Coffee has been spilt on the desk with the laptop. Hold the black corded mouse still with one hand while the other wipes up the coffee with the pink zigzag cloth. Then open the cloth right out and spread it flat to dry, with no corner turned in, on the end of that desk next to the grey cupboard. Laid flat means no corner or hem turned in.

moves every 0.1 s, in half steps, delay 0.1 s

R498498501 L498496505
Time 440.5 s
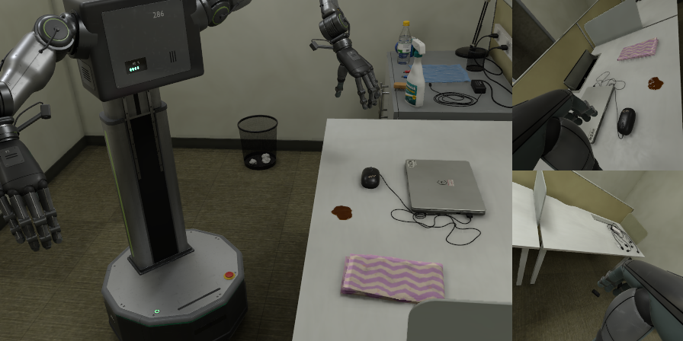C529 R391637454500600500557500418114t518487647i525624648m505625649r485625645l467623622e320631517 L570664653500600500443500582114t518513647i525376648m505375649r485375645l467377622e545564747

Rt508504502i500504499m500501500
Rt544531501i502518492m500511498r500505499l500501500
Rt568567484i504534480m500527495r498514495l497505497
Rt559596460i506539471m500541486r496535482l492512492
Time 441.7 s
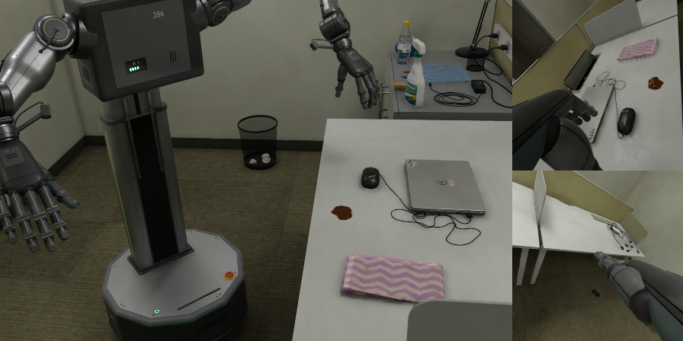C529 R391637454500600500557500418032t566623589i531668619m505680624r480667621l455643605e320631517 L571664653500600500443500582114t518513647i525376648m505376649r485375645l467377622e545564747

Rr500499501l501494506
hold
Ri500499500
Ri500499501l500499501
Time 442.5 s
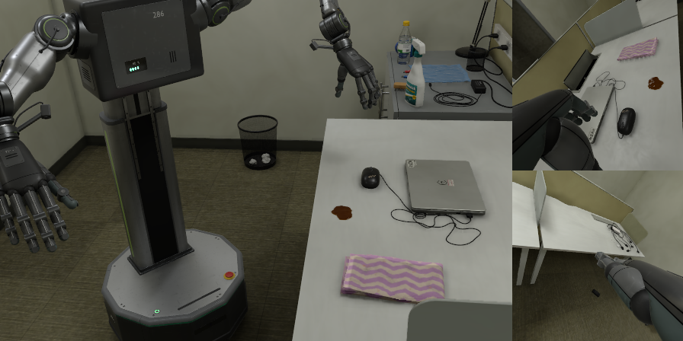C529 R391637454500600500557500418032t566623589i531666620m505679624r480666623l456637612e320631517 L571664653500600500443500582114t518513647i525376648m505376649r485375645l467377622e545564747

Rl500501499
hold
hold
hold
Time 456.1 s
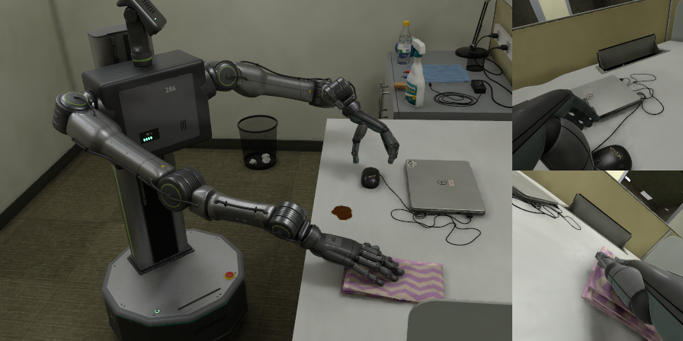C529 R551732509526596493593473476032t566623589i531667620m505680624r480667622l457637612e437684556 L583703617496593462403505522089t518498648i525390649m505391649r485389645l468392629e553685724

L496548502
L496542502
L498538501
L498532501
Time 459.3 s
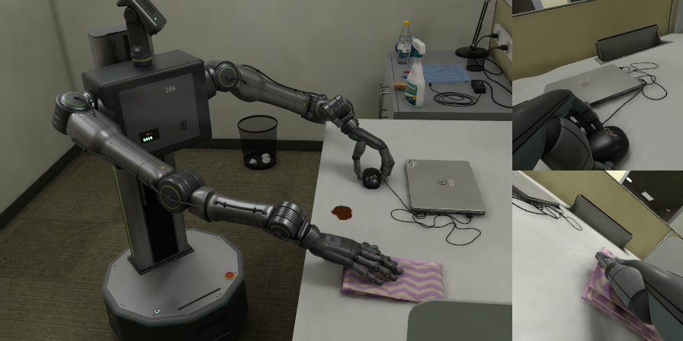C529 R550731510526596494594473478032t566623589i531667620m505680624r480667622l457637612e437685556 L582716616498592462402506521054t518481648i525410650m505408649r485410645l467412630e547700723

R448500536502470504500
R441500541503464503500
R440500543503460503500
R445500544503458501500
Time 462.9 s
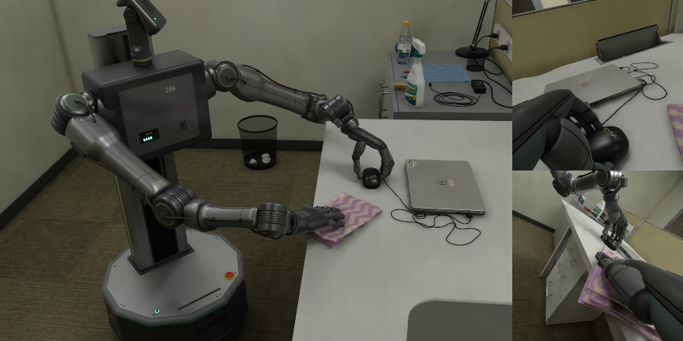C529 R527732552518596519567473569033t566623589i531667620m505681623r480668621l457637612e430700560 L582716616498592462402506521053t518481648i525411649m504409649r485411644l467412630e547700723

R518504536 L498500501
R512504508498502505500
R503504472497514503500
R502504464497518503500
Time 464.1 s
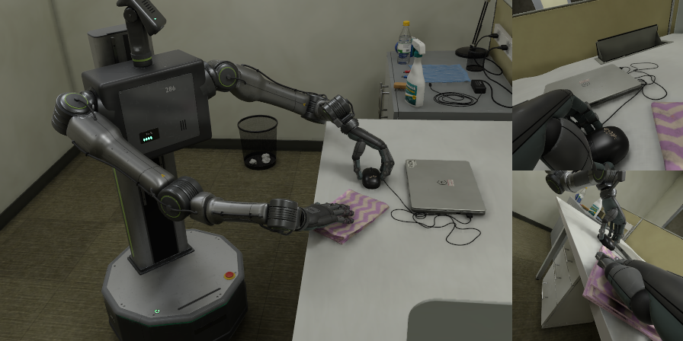C529 R533732555519596519569473567033t566623589i531667620m506681623r480668620l456638611e435695562 L582716616498592462402506521054t518481648i525411649m505409649r486411645l467412630e547700722

R460504439497520503500
R469504439497524503500
R482504443498532505500
R496504445500540504500
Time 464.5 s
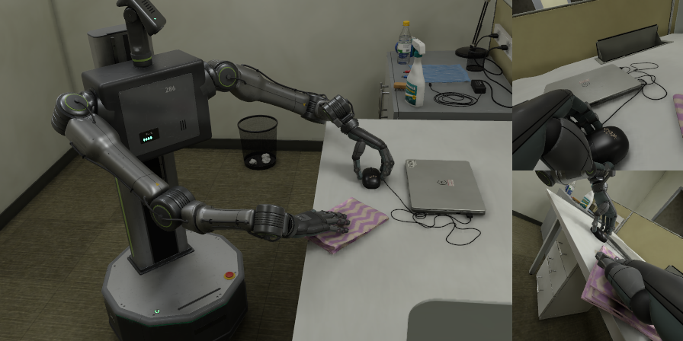C529 R528732546521596517576473560033t566623589i531667619m506681623r480668620l457638611e429701559 L582716616498592462402506521053t518481648i525411649m505409649r486411645l467412630e546700723

R505504447500546504500
R514506452497548503500
R519506459497550503500
R525506467497550503500
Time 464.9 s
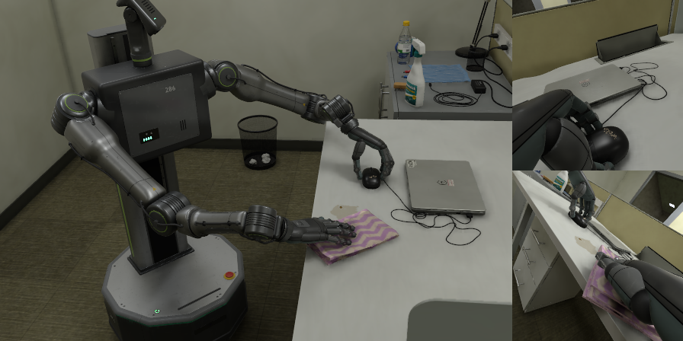C529 R529732537524596511588473539033t566623589i531667619m506681623r481668620l457638611e426706559 L582716616498592462402506521053t518481648i525411649m505409649r486411645l467412630e546700722

R529506472500550504500
R531506476500550504500
R529506476500546504500
R524506481498540505500
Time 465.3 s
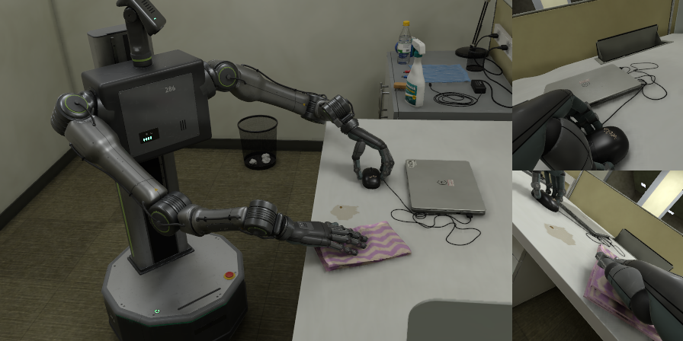C529 R534732532527596505595473514033t566623589i531667619m506681623r481668620l457638611e426709563 L582716616498592462402506521053t518481648i525411649m505409649r486411645l467412630e546700722

R517506484498530505500
R511506491500522504500
hold
hold
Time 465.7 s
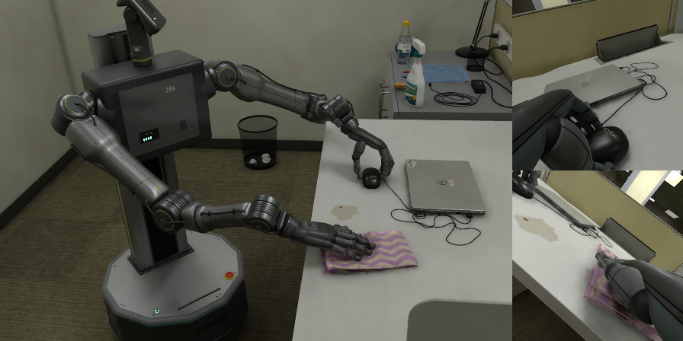C529 R538732530527596500596473498033t566623589i531667619m506681623r481668620l457638611e428709567 L582716616498592462402506521053t518481648i525411649m505409649r486411645l467412630e546700722

hold
hold
R494506501501498506500
R490506502502494505500
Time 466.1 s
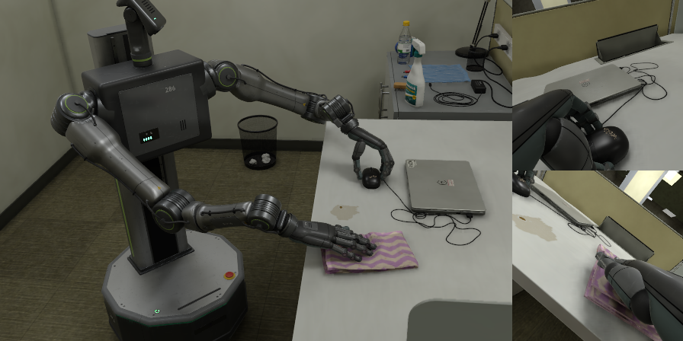C529 R538732530527596499596473497033t566623589i531667619m506681623r481668620l457638611e428710568 L582716616498592462402506521053t518481648i525411649m505409649r486411645l467412630e546700722

R484506507502484505500
R475506513502474505500
R469506520502464505500
R467506523502456505500
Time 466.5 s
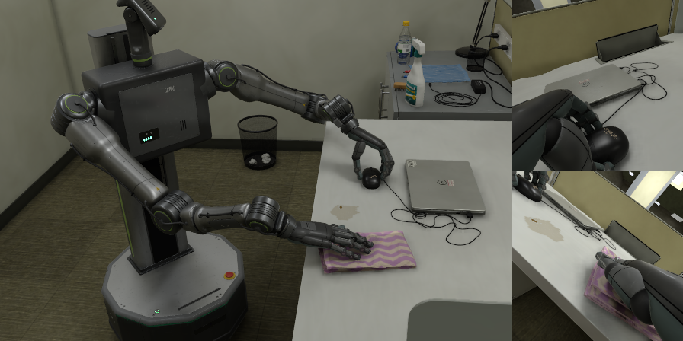C529 R535732531527596501596473507033t566623589i530668619m504681623r479668620l456638611e427709566 L582716616498592462402506521053t518481648i525411649m505409649r486411645l467412630e547700722

R466506528503452507500
R465504530501450508500
R468504536501450506500
R471506543501450506500
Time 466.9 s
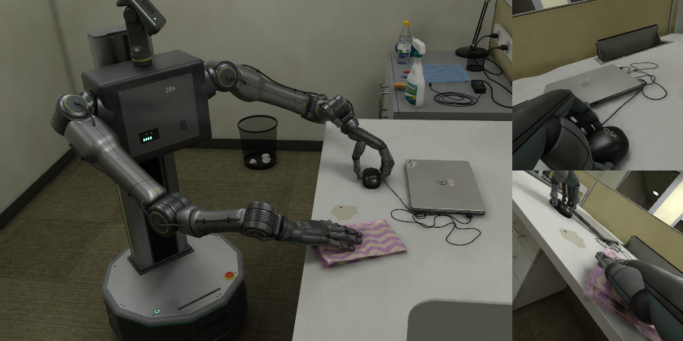C529 R530732535525597508591474531033t566623589i530668619m504681623r479668620l456638611e425708562 L582716616498592462402506521053t518481648i525411649m505409649r486411645l467412630e547700723

R475506548502450505500 Lt501489499m501504499r499501500
R479506551502452505500
R486506554501456506500
R496506561501460506500
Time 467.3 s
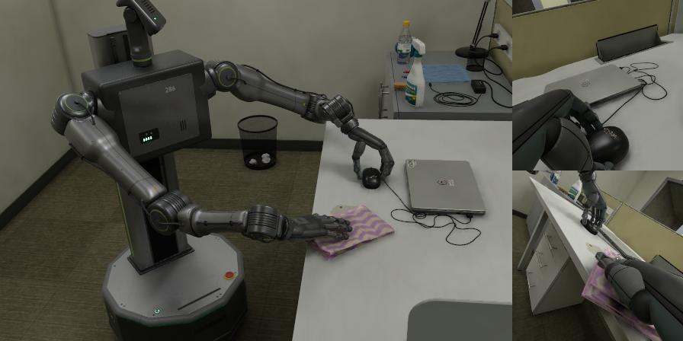C529 R527732543522596515580473554033t566623589i530668619m504681623r479668620l456638611e426705559 L582716616498592462402506521053t518481648i525411649m505409649r485411645l467412630e547700723

R505506566501466506500
R511506570499470507500
R518506566498476505500
R528506564498480505500
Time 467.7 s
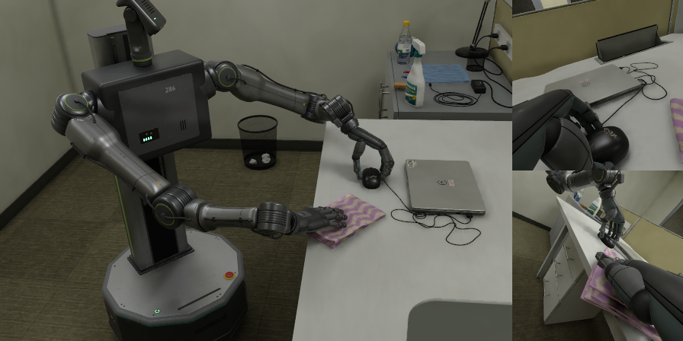C529 R528732553518596520569473567033t566623589i530668619m504681623r479668620l456638611e430701561 L582716616498592462402506521053t518481648i525411649m505409649r485411645l467412630e547700723

R539508555498486505500
R550508544
R550508520496500506500
R539508490496510506500
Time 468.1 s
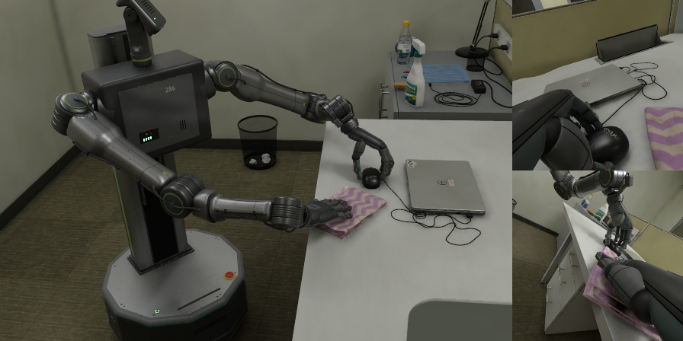C529 R535733562517596522564472572033t566623589i531667619m505681623r480668620l457638611e436694564 L582716616498592462402506521053t518481648i525411649m505409649r485411645l467412630e546700723

R517506464496516506500
R492506447496520506500
R470506441496518506500
R453506446496514506500
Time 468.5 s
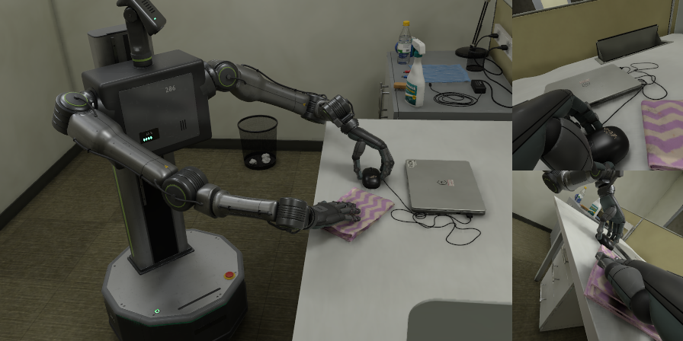C529 R538732557518596520569473567033t566623589i531668619m506681622r481669620l457638611e439687562 L582716617498592462402506521053t518481648i525411649m505409649r485411645l467412630e546700723

R445506463498506505500
R442506486498498505500
R454506514498490505500
R476506539498484505500
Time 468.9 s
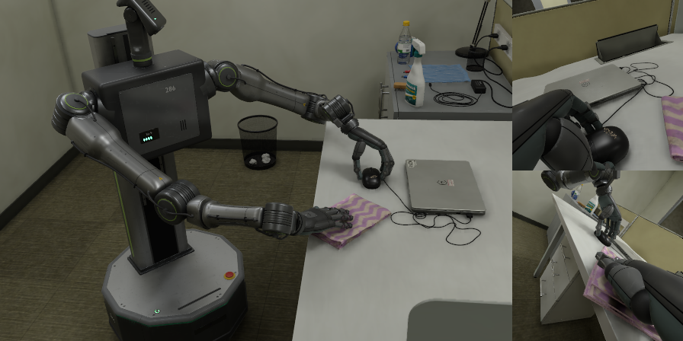C529 R530732551519596519571473565033t566623589i530668619m505681622r480669620l456638611e433697560 L582716616498592462402506521053t518481648i525411649m505409649r485411645l467412630e547700722

R502506556498482505500 Lt499489499i500506499
R526506559498482505500
R540508552
R552508539 L498500501
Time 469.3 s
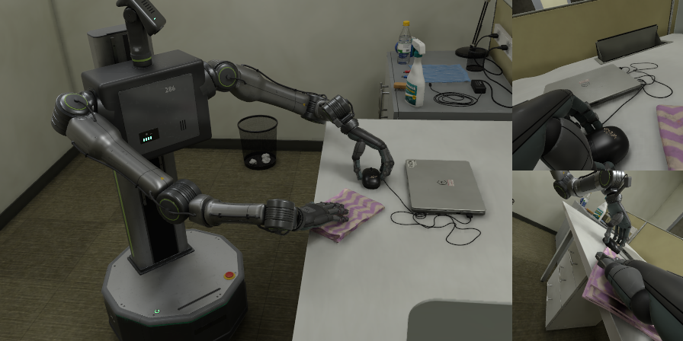C529 R531733559518596521565473571033t566623589i530668619m505681623r480668620l456638611e433698563 L582716616498592462402506521053t518481648i525411649m505409649r485411645l467412630e547700722

R548508514496504506500
R534508483496512506500
R510506458496518506500
R486506443496520506500
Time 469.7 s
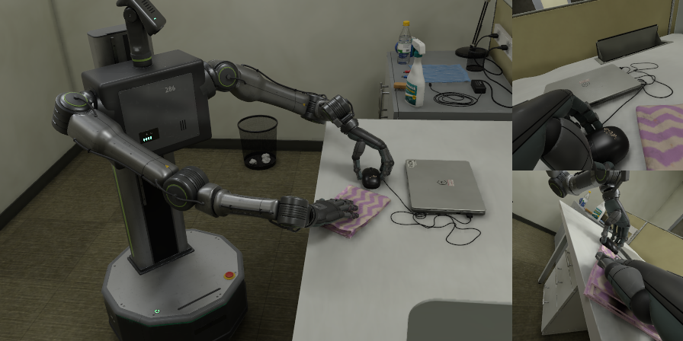C529 R539733561518596521566472570033t566623589i532668619m506681622r481669620l457638611e439688563 L582716616498592462402506521053t518481648i525411649m505409649r485411645l467412630e546700722

R464506444496518506500
R450506450
R443506470496504506500 L498500501
R445506494498494505500
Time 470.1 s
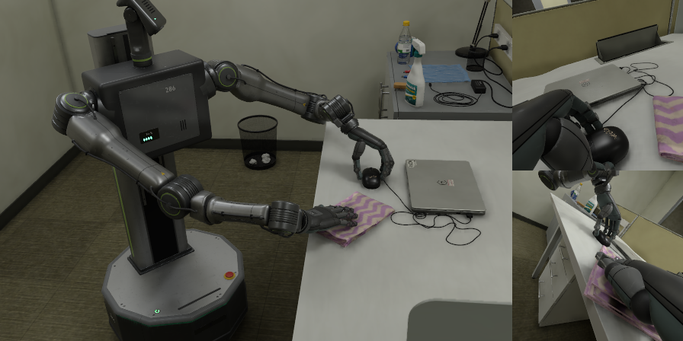C529 R534732552519596519571473565033t566623589i531668619m506681622r480669620l457638611e435693560 L582716616497592462402506521053t518481648i525411649m505409649r485411645l467412630e546700722

R459506520498488505500
R482506543498484505500
R509506555498482505500
R530508559498484505500 L498500501
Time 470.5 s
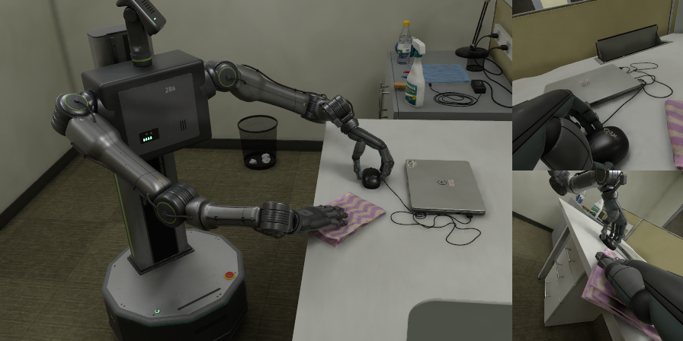C529 R529732555518596520567473569033t566623589i530668619m504681623r479668620l456638611e432700562 L582716616497592462402506521053t518481648i525411649m505409649r485411645l467412630e547700723

R543508549
R552508534496496506500
R546508506496506506500
R529508476496514506500
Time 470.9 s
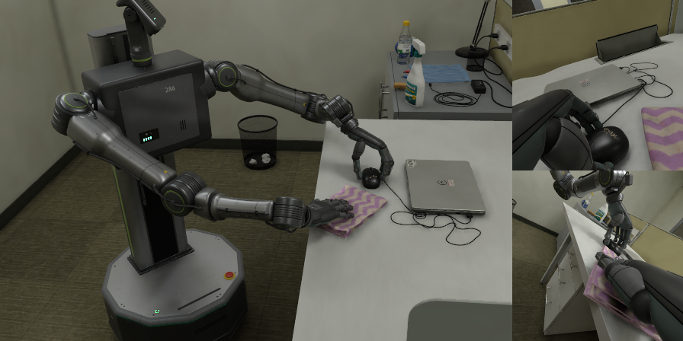C529 R536733562518596522564472572033t566623589i531668619m506681623r480669620l457638611e437693564 L582716616498592462402506521053t518481648i525411649m505409649r485411645l467412630e547700723

R502506454496518506500 L499500498
R479506442496518506500
R463506440496518506500 Lm499503500r501502500
R452506445496518506500 L498500501
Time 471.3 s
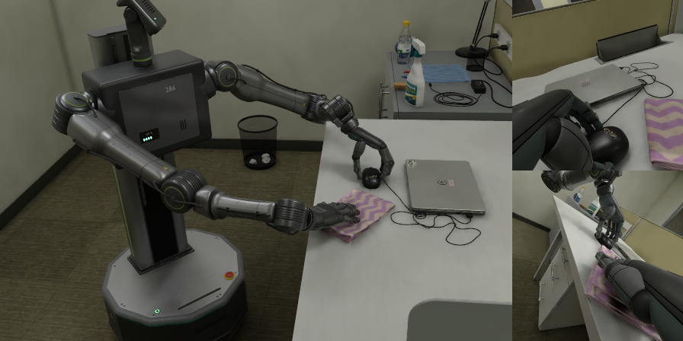C529 R537733555519596520569473567033t566623589i531668619m506681622r481669619l457638611e438688561 L582716616498592462402506521053t518481648i525411649m505409649r485411645l467412630e546700722

R448506446496520506500 L498500501
R448506446496522506500
R457506447499526507500
R472506451499532507500
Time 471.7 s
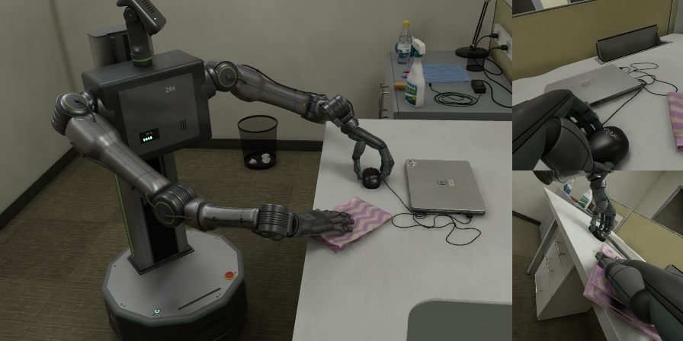C529 R530732547521596517576473559033t566623589i531668619m506681622r481669619l457638611e431699559 L582716616498592462402506521053t518481648i525411649m504409649r486411645l467412630e547700722

R487508451499538507500
R502508449498544505500
R513508449498548505500
R519510454498550505500
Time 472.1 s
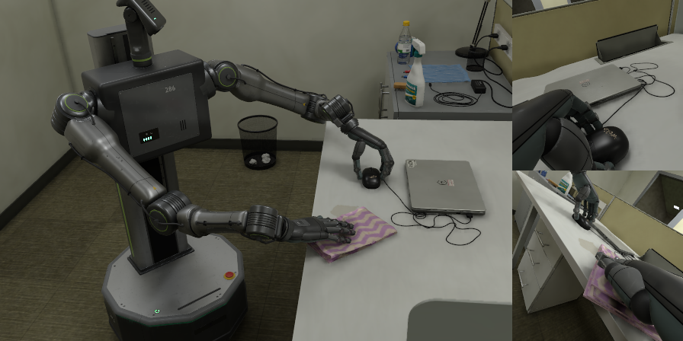C529 R529732538523596513587473542033t566623589i531668619m506681622r481669619l457638611e426705559 L582716616498592462402506521053t518481648i525411649m504409649r486411645l467412630e547700723

R524508461499550507500
R527510466499550507500
R528510468499550507500
R528510470499546507500
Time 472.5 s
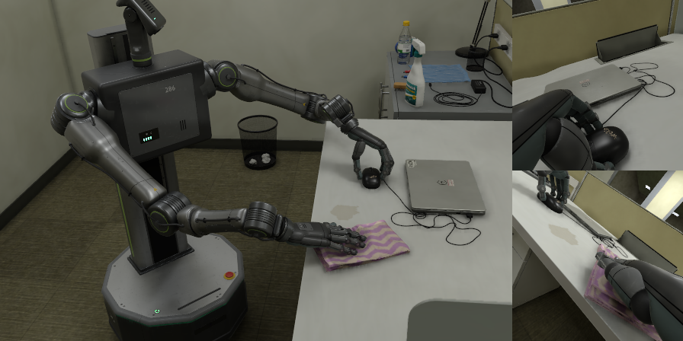C529 R533732532526596506595474517033t566623589i531668619m507681622r481669619l457638611e426708562 L582716616498592462402506521053t518481648i525411649m504409649r486411645l467412630e547700723

R524510474499540507500
R517510479499532507500
R509510485499522507500
L497500499
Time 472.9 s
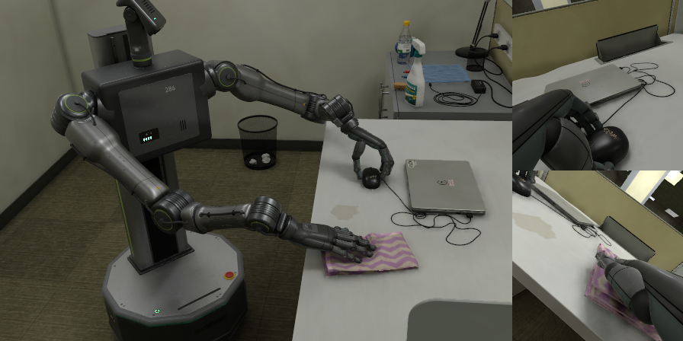C529 R538732528527596499596473497033t566623589i531668619m507681622r481669619l457638611e427708566 L582716617498592462402506521053t518481648i525411649m504409649r486411645l467412630e546700723

hold
hold
R497510497
hold
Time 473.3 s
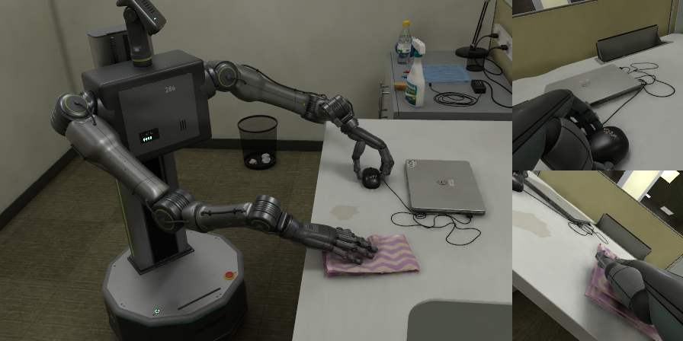C529 R538732527527596498596473495033t566623589i532668619m507681622r481669620l457638611e428709567 L582716616498592462402506521053t518481648i525411649m504409649r486411645l467412630e547700722

R497508497
R497494497
R498480496503504507500
R503470492503506507500 Lt500489499m500504499
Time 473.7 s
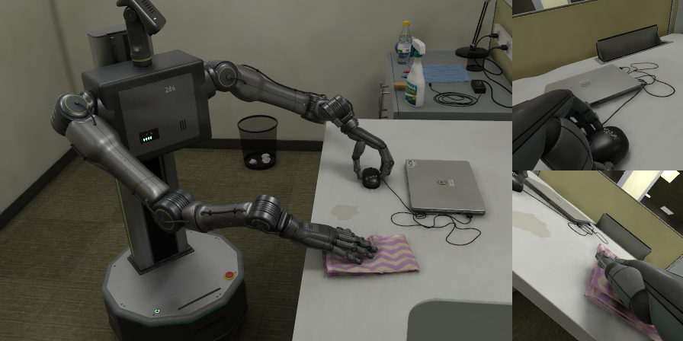C529 R538732527526596498596474495033t566623589i531668619m506681623r481668620l457638611e428708567 L582716616498592462402506521053t518481648i525411649m504409649r486411645l467412630e546700722

R511468486502512505500
R521474478502520504500 L498500501
R529484472501530502500
R531496471501532502500
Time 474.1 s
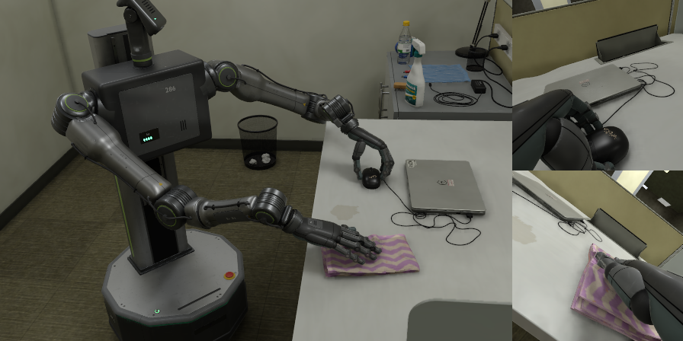C529 R540728524523597497596477487032t566623589i531666621m505679624r480666622l456637612e430704565 L582716616498592462402506521053t518481648i525411649m504409649r486411645l467412630e547700722

R523500477501526502500
hold
R502498495497506499500
hold
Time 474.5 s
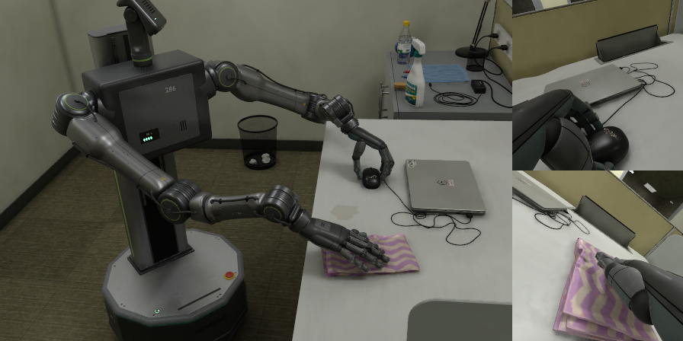C529 R544728520521598495594478474032t566623589i531666621m505679624r480666622l456637612e434699565 L582716616498592462402506521053t518481648i525411649m504409649r486411645l467412630e547699723

hold
hold
R498498501500500500500 L498498501
hold
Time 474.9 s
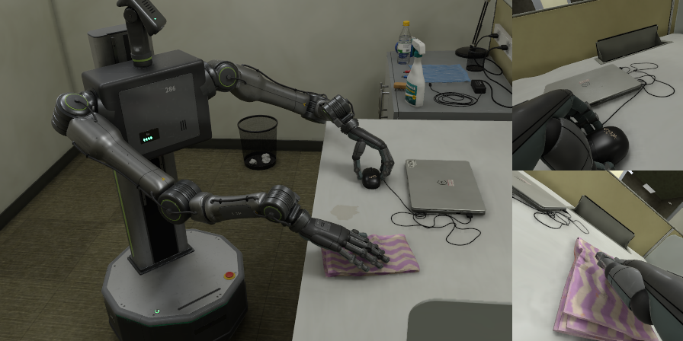C529 R544728520522597494594477474032t566623589i531666621m505679624r480666622l456637612e434700565 L582716616498592462402506521053t518481648i525411649m504409649r486411645l467412630e547699723

hold
hold
hold
R495498502500498500500
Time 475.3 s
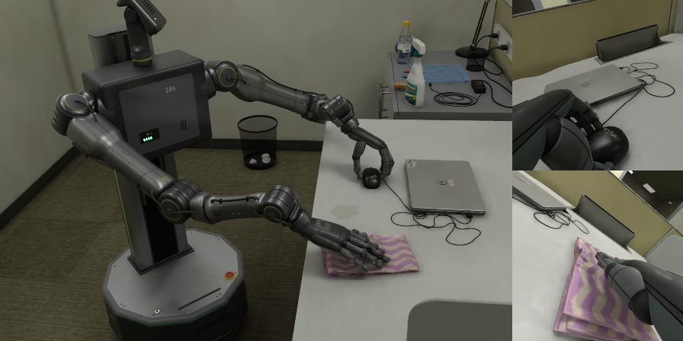C529 R544728520522597494594478474032t566623589i531666621m505679624r480666622l456637612e434699565 L582716616497592462402506521053t518481648i525411649m504409649r486411645l467412630e547699723

R491500504499494498500
R487504510499486498500
R479506516500476496500
R475504522500466496500
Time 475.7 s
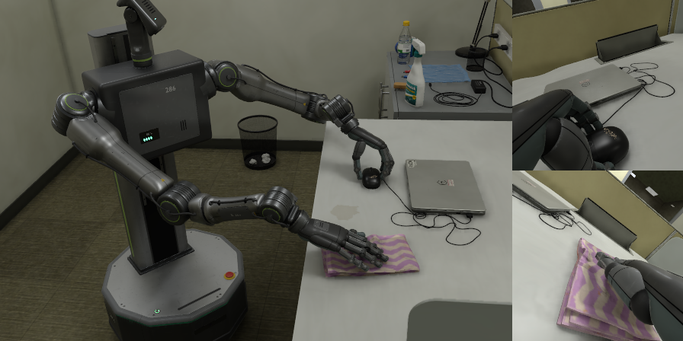C529 R543729521522597495595477478032t566623589i531666621m505679624r480666622l456637612e433701565 L582716616497592462402506521053t518481648i525411649m504409649r486411645l467412630e547699723

R470504526500460496500
R469504529500456496500
R470502531500454496500
R472502532501452497500
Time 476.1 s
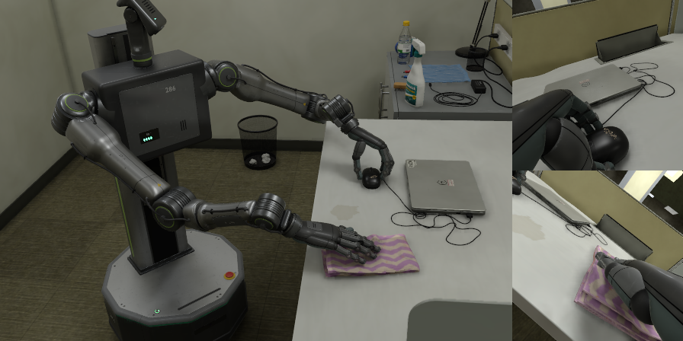C529 R539730526525597500597475500032t566623589i531666621m505679624r480666622l456637612e429704563 L582716616497592462402506521053t518481648i525411649m504409649r486411645l467412630e547699723

R475500533502452499500
R478500536502452499500
R478500540502452499500
R479500546500452500500
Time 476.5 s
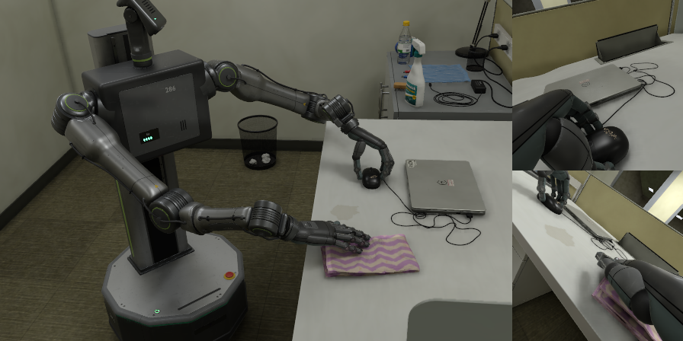C529 R535730532525596507593474527032t566623589i531666621m505679624r480666622l456637612e428703559 L582716616497592462402506521053t518481648i525411649m504409649r486411645l467412630e547699723

R480500554501452502500
R483502562501452502500
R483500566503456501500
R482500564502462499500
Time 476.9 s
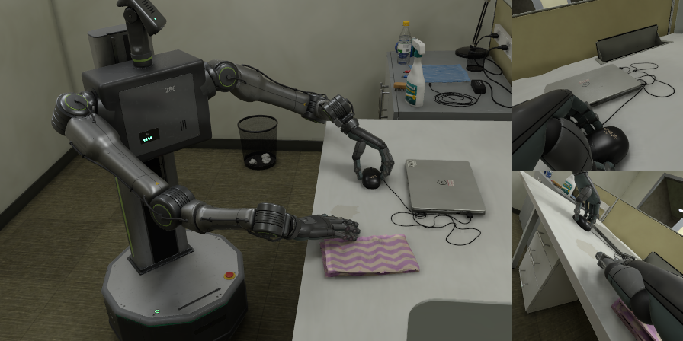C529 R532731541522597513582474552032t566623589i531666621m505679624r480666622l456637612e429700558 L582716616497592462402506521053t518481648i525411649m504409649r486411645l467412630e547699723

R482500558502472499500
R485502546500480500500
R489502529
hold
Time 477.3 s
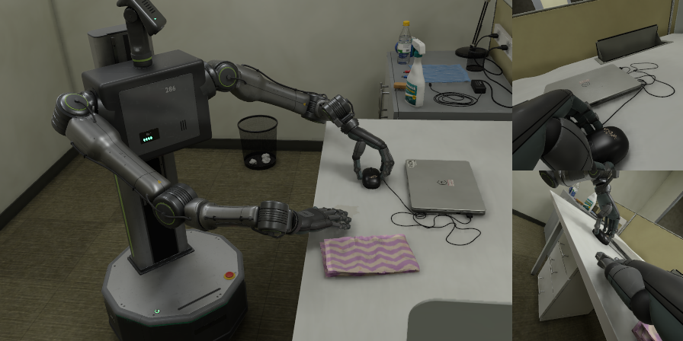C529 R530732550520597517572474564032t566623589i531666621m505679624r480666622l456637612e431700560 L582716616497592462402506521053t518481648i525411649m504409649r486411645l467412630e547699723

hold
hold
Lt501490499i500504500m501503499r500502500
Lt500495500i500502500m500502500r500501500
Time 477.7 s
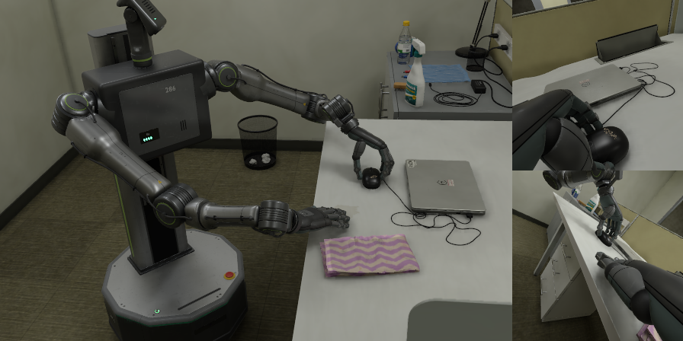C529 R529732551520597517572474565032t566623589i531666621m505679624r480666622l456637612e431700561 L582716616497592462402506521053t518481648i525411649m504409649r486411645l467412630e547699723

Lt500501500i500500499m499500500r500499500
Li500499500m500499500l500499500
Lm500499500r500499500
Lt500501500i500499500m500499500r500499500l500498500
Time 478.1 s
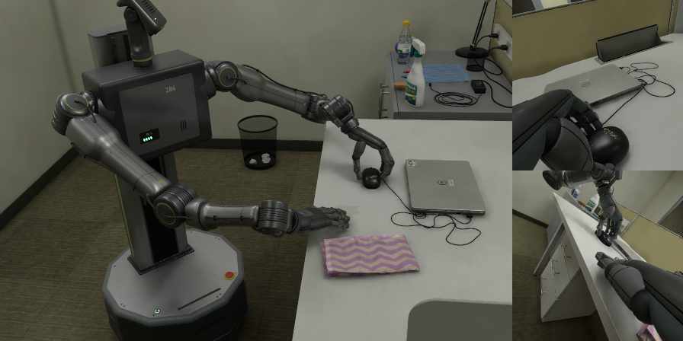C529 R529732551519597517572474565032t566623589i531666621m505679624r480666622l456637612e431700561 L582716616497592462402506521056t518483648i525410649m504408649r486410645l467412630e547699723

Lt500502500i500498500m500498500r500497500l500497500
Lt500505500i500493500m500494500r500493500l500493500
Lt500507500i500490500m500491500r500489500l500487500
Lt500507500i500491500m500492500r500490500l500487500
